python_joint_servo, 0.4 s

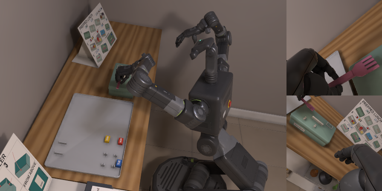R joints 141 76 -63 127 -64 103 -139, 311 -274 282, 0 -1 -100, 94 34 0, 96, tips 15 -12 123, 21 106 124, 4 106 125, -13 107 122, -28 104 102. L joints 134 23 -109 108 68 -89 104, 564 90 131, 18 11 -98, -92 -34 -21, 3, tips 15 -34 124, 16 -58 125, 7 -45 63, -10 -42 56, -22 -42 51. Torso joints 144. Base. Camera -129 1528 1321, 27 -73 -62, -89 -44 12
right.servo_j([2.469, 1.323, -1.108, 2.208, -1.117, 1.804, -2.431])
right.gripper.move(0.096)
right.move_thumb(0.015, -0.012, 0.123)
right.move_index(0.021, 0.106, 0.124)
right.move_middle(0.004, 0.106, 0.125)
right.move_ring(-0.013, 0.107, 0.122)
right.move_little(-0.028, 0.104, 0.102)
left.servo_j([2.337, 0.403, -1.900, 1.886, 1.181, -1.546, 1.808])
left.gripper.move(0.003)
left.move_thumb(0.015, -0.034, 0.124)
left.move_index(0.016, -0.058, 0.125)
left.move_middle(0.007, -0.045, 0.063)
left.move_ring(-0.010, -0.042, 0.056)
left.move_little(-0.022, -0.042, 0.051)
torso.move(0.144)
base.move(0.000, 0.000, 0.000)

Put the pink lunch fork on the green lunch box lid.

right.servo_j([2.468, 1.322, -1.108, 2.209, -1.117, 1.803, -2.430])
left.servo_j([2.309, 0.117, -1.852, 1.743, 1.197, -1.608, 1.940])
left.gripper.move(0.000)
left.move_thumb(0.016, -0.044, 0.121)
left.move_index(0.018, -0.049, 0.122)
left.move_ring(-0.011, -0.042, 0.056)
left.move_little(-0.021, -0.042, 0.052)
